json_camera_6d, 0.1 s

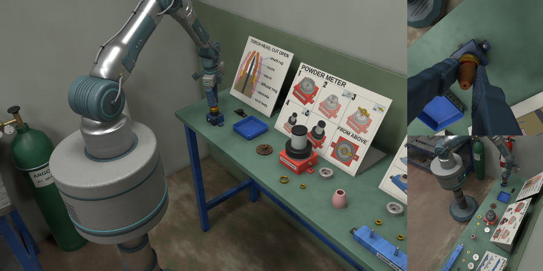R 48 -156 1739, 11 80 59, 29 -59 75, 24. Camera 1006, -11 -80 -59
{"arm": {"position": [0.048, -0.156, 1.739], "rotation": [-0.950, -0.095, 0.298, 0.294, -0.592, 0.750], "gripper": 0.024}}

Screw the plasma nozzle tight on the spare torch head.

{"arm": {"position": [0.052, -0.155, 1.736], "rotation": [-0.675, -0.376, 0.634, 0.730, -0.466, 0.501], "gripper": 0.000}}
